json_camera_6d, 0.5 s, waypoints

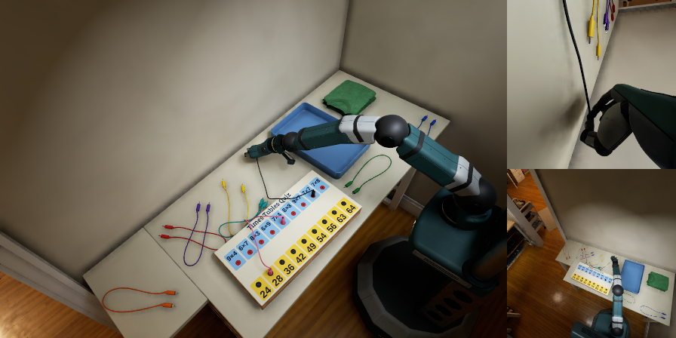R 4 -81 1404, -18 -14 97, -94 30 -13, 1, tips 18 35 106, 18 59 108, 6 44 65. Base. Camera 1098, -8 -61 -79
{"arm": {"position": [0.004, -0.081, 1.404], "rotation": [0.276, 0.943, 0.188, -0.943, 0.303, -0.135], "gripper": 0.001, "thumb": [0.018, 0.035, 0.106], "index": [0.018, 0.059, 0.108], "middle": [0.006, 0.044, 0.065]}, "base": [0.000, 0.000, 0.000]}

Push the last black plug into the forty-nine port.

{"arm": {"position": [0.019, -0.078, 1.341], "rotation": [0.048, 0.996, -0.081, -0.988, 0.035, -0.153], "gripper": 0.000, "thumb": [0.018, 0.042, 0.102], "index": [0.020, 0.051, 0.104], "middle": [0.006, 0.045, 0.062]}, "base": [0.000, 0.000, 0.000]}
